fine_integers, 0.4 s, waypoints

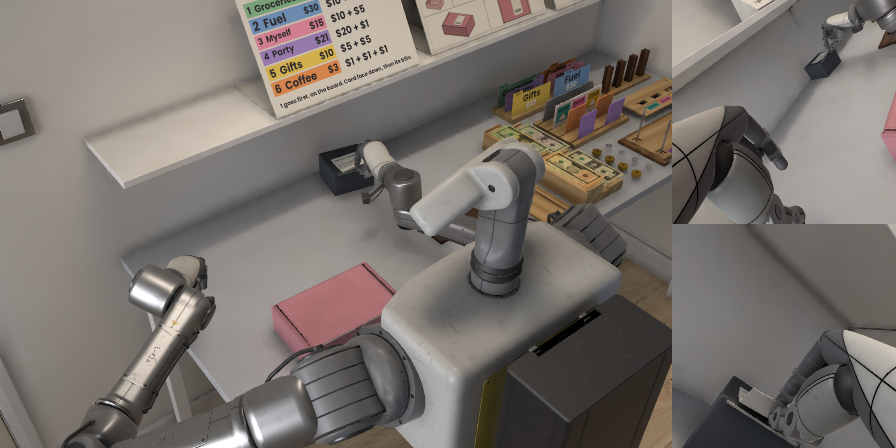R 856 -380 105, 69 -15 -70, 69 -15 71, 0, tips 17 42 133, 19 55 135, 7 48 69, -11 46 61. L 628 196 153, 19 -16 -97, -73 63 -25, 26, tips 14 -21 134, 17 -80 135, 7 -47 80, -11 -43 71. Base. Camera -404 565 1198, 64 -44 -63, -58 -81 -3
85604,-37960,10550,19128,15351,6441,0,1724,4224,13347,1852,5456,13490,691,4781,6876,-1087,4586,6056,62777,19563,15262,-12597,27393,-3502,2647,1372,-2094,13394,1654,-8038,13510,689,-4684,8049,-1080,-4341,7144,0,0,0

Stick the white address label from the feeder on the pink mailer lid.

83330,-37512,15882,19141,15356,6411,0,1725,4828,13132,1945,4971,13302,691,4829,6822,-1085,4584,6049,62801,19566,15243,-12607,27401,-3494,2646,1385,-2073,13395,1644,-8005,13520,684,-4754,8026,-1079,-4341,7154,13,1,-1
